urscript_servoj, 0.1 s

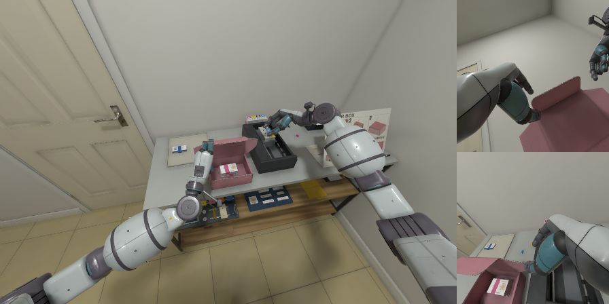R joints 49 39 -21 91 78 -63 27, 776 -203 240, -10 73 -68, 99 12 -2, 28, tips 22 25 153, 22 91 154, 8 54 93. L joints 27 40 -50 123 -78 -49 95, 627 75 243, 96 -11 -25, -24 10 -97, 28, tips 22 -25 153, 22 -92 155, 9 -54 93. Torso joints 538. Base. Head 0 45. Camera 149 1 699, 71 0 -70, 0 -100 0
servoj([0.8559, 0.6787, -0.3746, 1.5883, 1.3653, -1.1011, 0.4723]) # right
rq_move(195) # right
set_thumb([0.022, 0.025, 0.153]) # right
set_index([0.022, 0.091, 0.154]) # right
set_middle([0.008, 0.054, 0.093]) # right
servoj([0.4704, 0.6958, -0.8775, 2.1492, -1.3560, -0.8634, 1.6648]) # left
rq_move(195) # left
set_thumb([0.022, -0.025, 0.153]) # left
set_index([0.022, -0.092, 0.155]) # left
set_middle([0.009, -0.054, 0.093]) # left
set_torso([0.538])
set_base([0.000, 0.000, 0.0000])
set_head([-0.0022, 0.7806])

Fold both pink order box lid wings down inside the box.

servoj([0.8531, 0.6776, -0.3760, 1.5854, 1.3652, -1.1000, 0.4702]) # right
rq_move(196) # right
set_index([0.021, 0.091, 0.155]) # right
servoj([0.4897, 0.8229, -0.8504, 2.1006, -1.4631, -0.7904, 1.8752]) # left
rq_move(196) # left
set_thumb([0.021, -0.025, 0.153]) # left
set_index([0.021, -0.092, 0.154]) # left
set_middle([0.009, -0.055, 0.092]) # left
set_torso([0.539])
set_base([0.000, 0.000, -0.0001])
